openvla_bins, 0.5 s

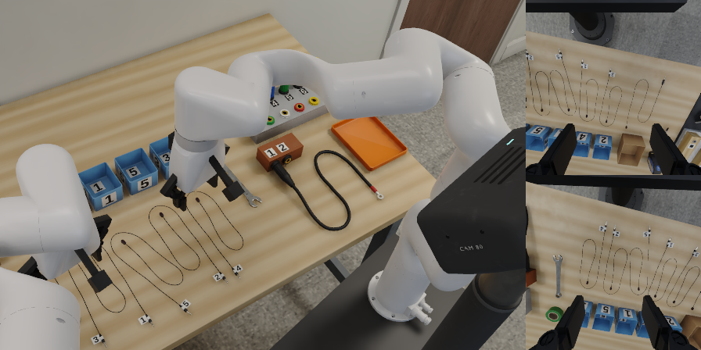R -126 26 1216, -10 62 78, -67 53 -51, 72. L -317 155 1068, -11 62 78, -70 51 -50, 89. Camera 1193, 11 -62 -78

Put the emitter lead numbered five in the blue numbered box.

63 179 168 129 124 122 207 124 131 125 128 128 128 255
